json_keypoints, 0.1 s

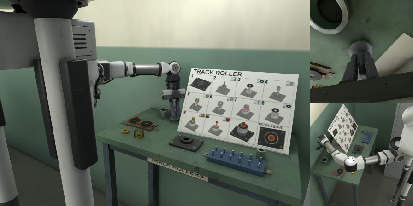R 804 -15 39, -18 -18 -97, 70 -71 1, 15. Base. Camera -85 -439 387, 82 50 -29, 52 -85 0
{"arm": {"points": [825.1, 6.8, 155.0, 791.2, -2.7, 38.9, 816.2, -28.0, 39.2]}, "base": [0.0, 0.0, 0.000]}

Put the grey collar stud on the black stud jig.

{"arm": {"points": [824.9, 7.0, 154.9, 794.5, -5.7, 38.8, 813.0, -24.5, 39.0]}}
